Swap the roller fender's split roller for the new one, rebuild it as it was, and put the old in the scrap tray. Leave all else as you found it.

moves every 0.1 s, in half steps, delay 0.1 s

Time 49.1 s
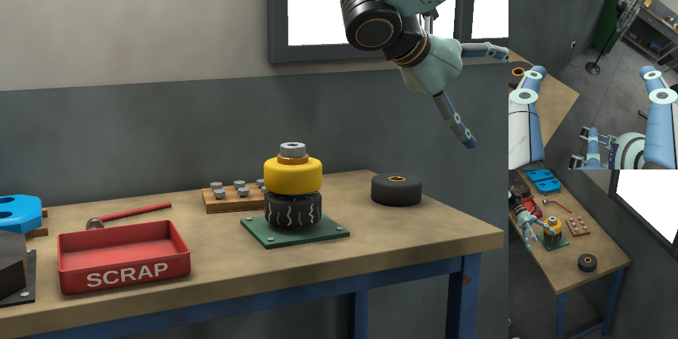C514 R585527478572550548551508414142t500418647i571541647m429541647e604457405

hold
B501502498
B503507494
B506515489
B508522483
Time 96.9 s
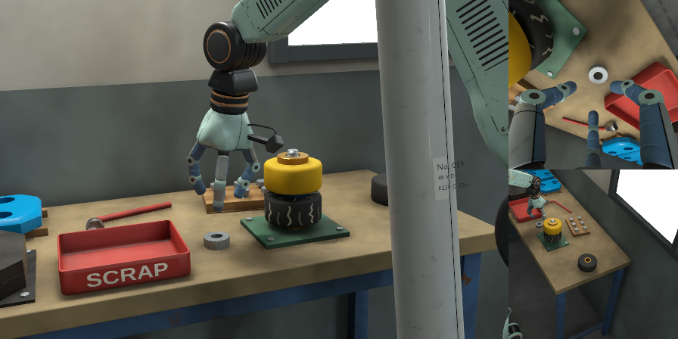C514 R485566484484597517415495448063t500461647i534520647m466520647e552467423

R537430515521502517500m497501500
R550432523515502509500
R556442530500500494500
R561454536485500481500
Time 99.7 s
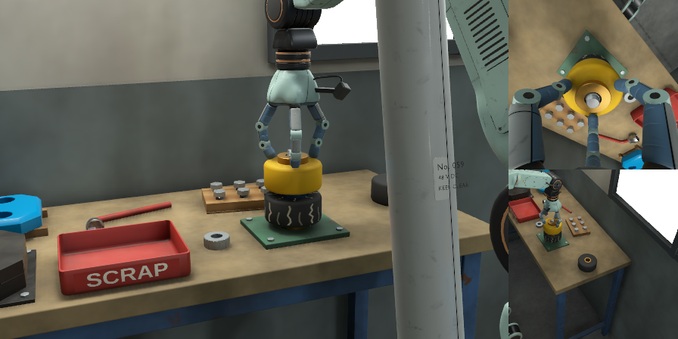C514 R517555500500600500414500448071t500456647i538522647m462522646e559467428

R500498500t500512500i490494500m510494500
Rt500501500i499499500m501499500
Rt500510497i487493496m513493496
Rt500521492i475486488m525485488
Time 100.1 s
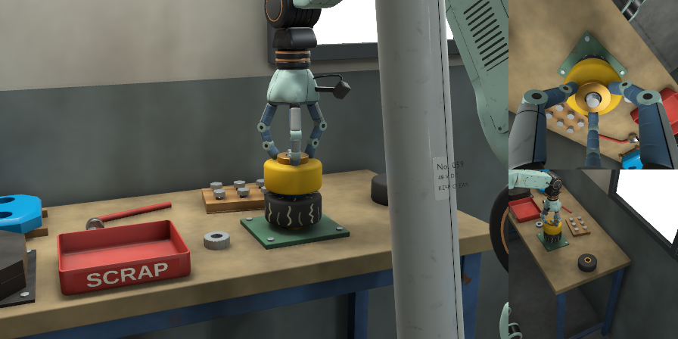C514 R517554500500600500414500448054t500466647i530517647m469518647e559467428

R500498500t500528488i467481482m534481482
R500484500
R500470500i469482483
R500464500
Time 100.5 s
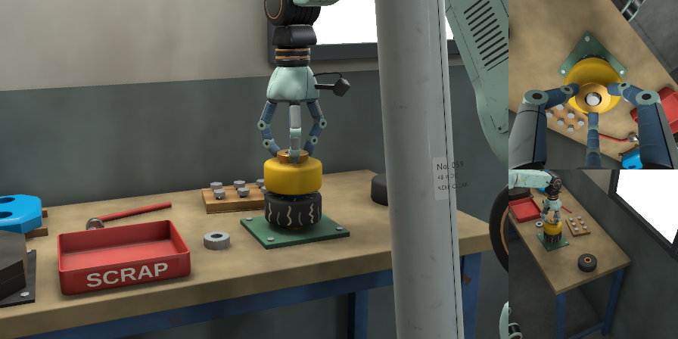C514 R517552500500600500414500448048t500469646i527516646m472516646e559467428

R500464500m532481483
R500478500
R500492500
hold
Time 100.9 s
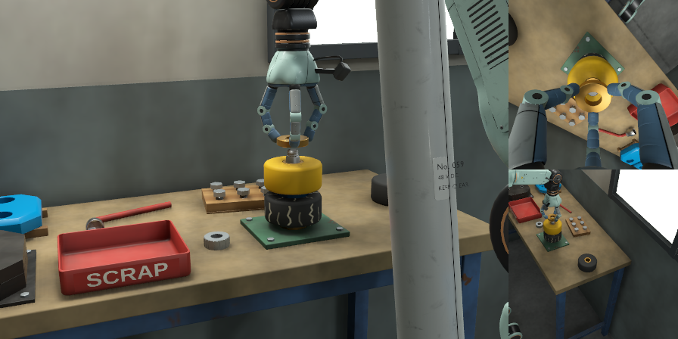C514 R517547500500600500414500448048t500469646i527516646m472516646e560466426

hold
R507492512504502504500
R516488527510502505500
R527494546521500509500
R536502562531500514500
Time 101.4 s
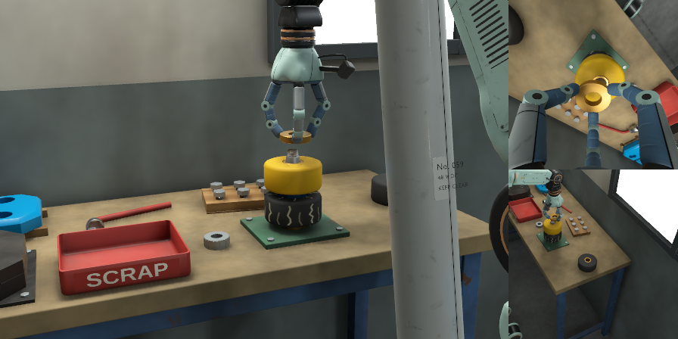C514 R519546504497600506414500449048t500469646i527516646m472516646e561466426

R541508565535500514500
R541514565535500514500
R541526567537500511500
R539536567533502508500
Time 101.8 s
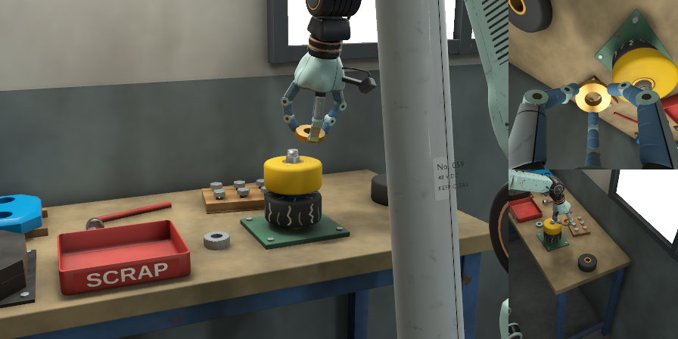C514 R528548519487594530414505449048t500469646i527516646m472516646e566464423

R537552568512502499500
R535566564489502491500
R524572552473500488500
R517572537467500488500
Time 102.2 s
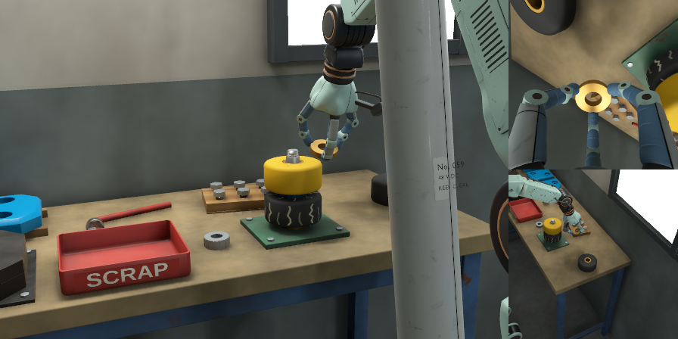C514 R536560533490594533414508450048t500469646i527516646m472516646e565468432

R512574525465500488500
R505574518467500488500
R503576512473500490500
R500574506479500493500
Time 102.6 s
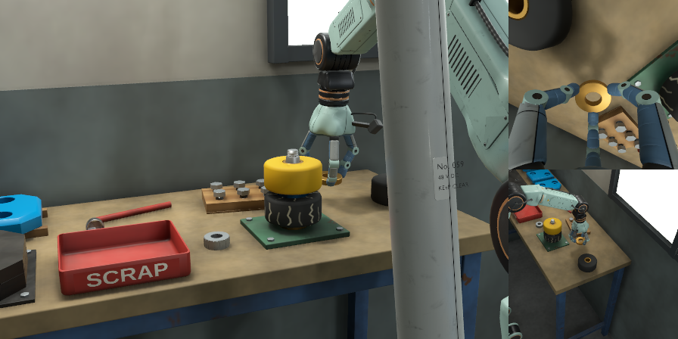C514 R538577538498600507414502449048t500469646i527516646m472516646e561484452

R500554502
R500532500
R502514498500500500500
hold
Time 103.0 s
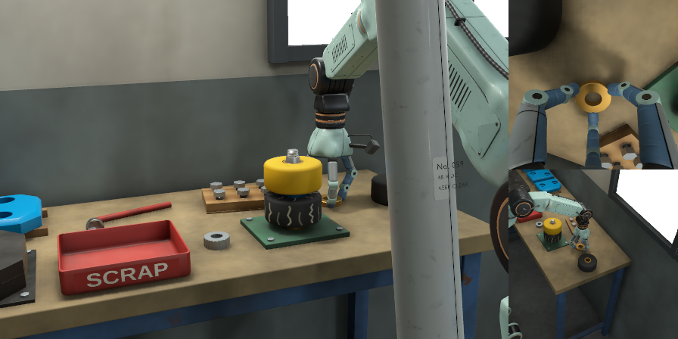C514 R538587538500600500414500449048t500469646i527516646m472516646e559493459

hold
Rt500519493i476485489m526486489
R500498500t500507498i491495497m509495497
R500486500t500499500i501500500m499500500
R500466500502500500500
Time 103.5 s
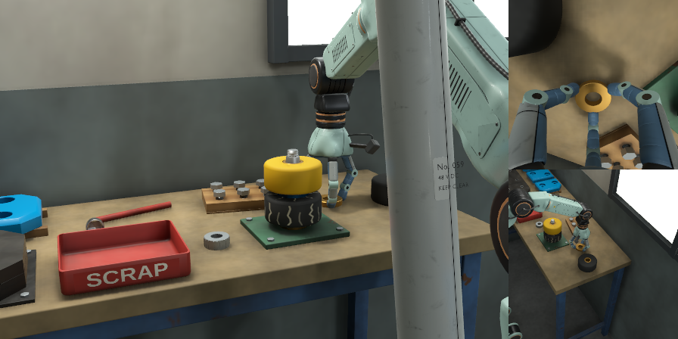C514 R538587538500600500414500449049t500468646i528517646m471517646e559494459

R500436498512500503500t500498500i502501500m498501500
R500418494525500508500t500496500i504502500m497502500
R499412488531500510500t500483500i515509500m486508500
R497414486535500510500t500472501i524514501m476514501
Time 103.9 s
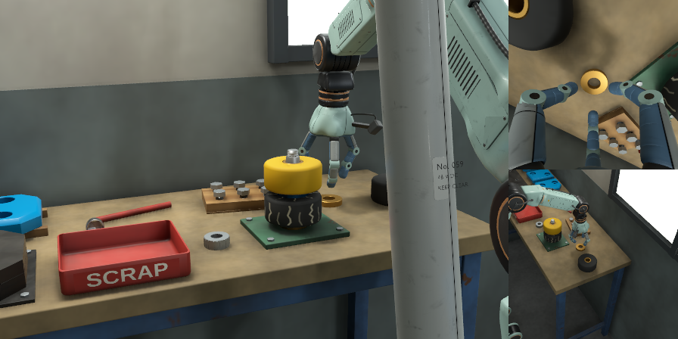C514 R538573538496599513414503449057t500464646i531518646m468518646e561485452

R493420480535500512500t500472500i526514500m475514500
R488418473535500512500t500481500
R481420459525500510500m492505499
R472422446513500507500i503502500
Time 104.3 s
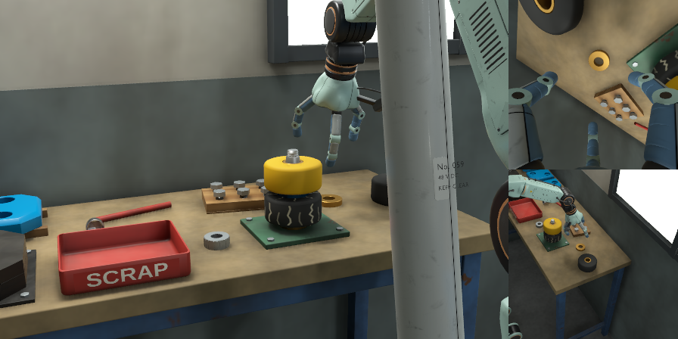C514 R536554533489592538414510451118t500433647i558533647m442533647e565469433

R466444438492498501500
R459466433473498494500
R457484431463500491500
R457496429461500489500
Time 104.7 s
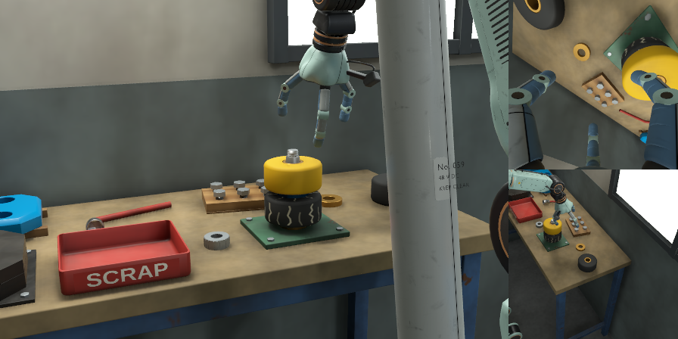C514 R528543519489595529414506450122t500431647i560534647m440534646e567463422

R457502427463500487500
R459508429465500486500
R468522446475498490500
R479540465483498493500
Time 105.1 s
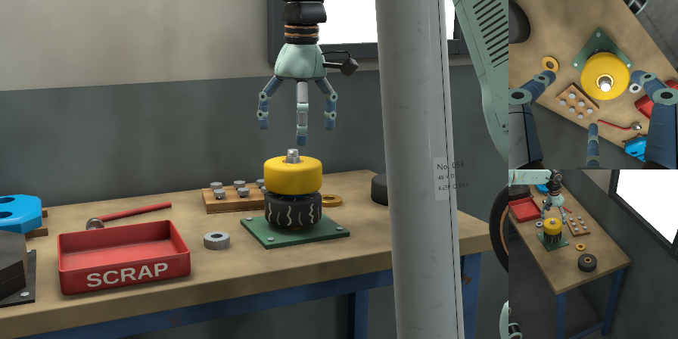C514 R519544503498600505414501449122t500431647i560534647m440534646e562465425

R491560483492500497500
R498572494
R500558500
R500536500
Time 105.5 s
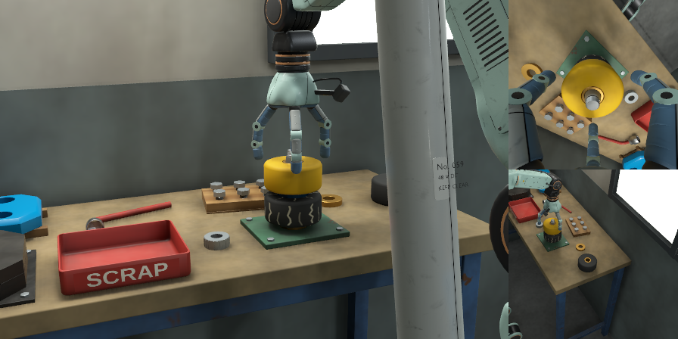C514 R517557500500600500414500449122t500431647i560534647m440534646e559467428

R500518500
hold
hold
hold
Rt500513500i490494500m511494500
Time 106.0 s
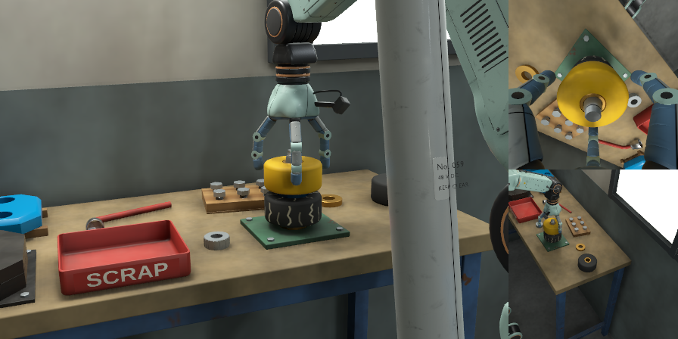C514 R517561500500600500414500449122t500431647i560534647m440534646e558468429

hold
Ri490494500m510494500
Rt500504500i496498500
Rt500492500i499500500m501499500
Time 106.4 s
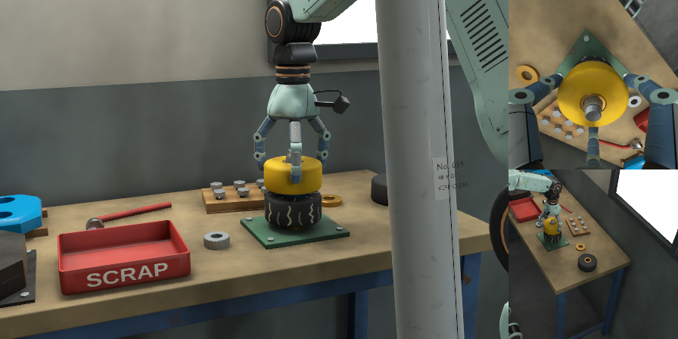C514 R517561500500600500414500449100t500442647i550529647m449530646e558468429

Rt500503501i486492500m515491500
Rt500517500i472484496m529483496
Rt500528497i462478490m539478490
hold
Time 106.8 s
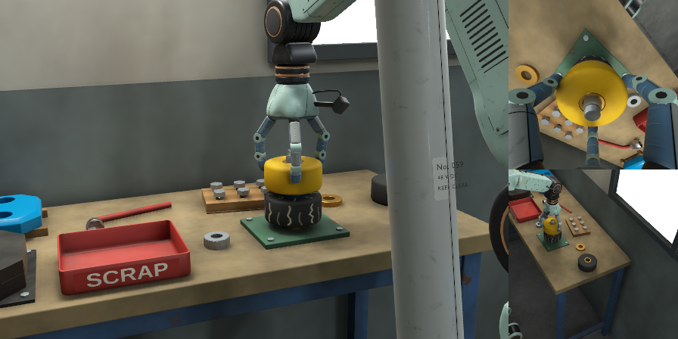C514 R517561500500600500414500449096t500442647i548526647m451527647e558468429

hold
R500494500i462480490
R500486500t500523498i463481491m537480491
R502466500i464482492m536481492
R502444500
R500428500t500521498i465482492
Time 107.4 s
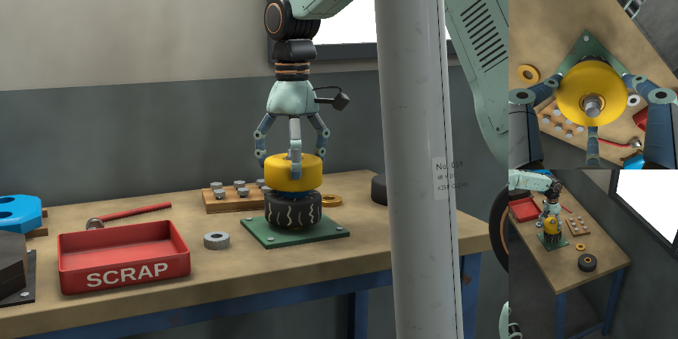C514 R517558500500600500414500449096t500443647i548527647m451527647e559468428

R500422502
R502434500
R502456500
R500476500i465483492m535482492
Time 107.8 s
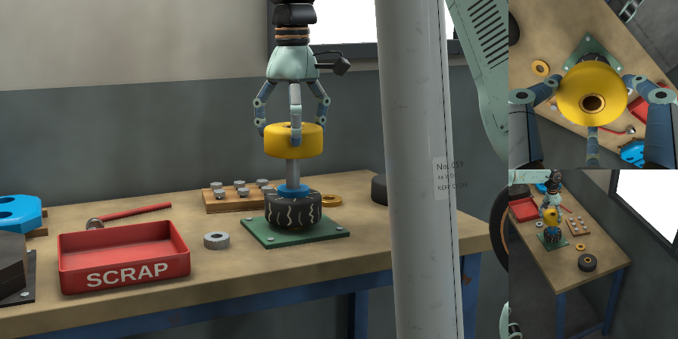C514 R517544500500600500414500449096t500442647i548526647m451527647e560466426

R498488500
hold
Ri466484492m535483492
hold
